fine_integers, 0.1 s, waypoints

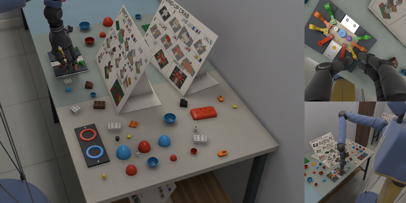R 532 -8 853, 7 -4 -100, 14 -99 5, 13, tips 0 -19 177, 15 18 178, -15 17 178. Base. Camera -355 -1361 1999, 55 51 -66, 68 -73 1
53224,-785,85337,30917,2127,1000,1342,0,-1883,17657,1517,1752,17798,-1517,1665,17757,0,0,0

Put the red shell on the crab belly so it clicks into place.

53206,-754,85824,30918,2135,981,1354,0,-1896,17684,1517,1770,17793,-1517,1737,17807,11,3,4
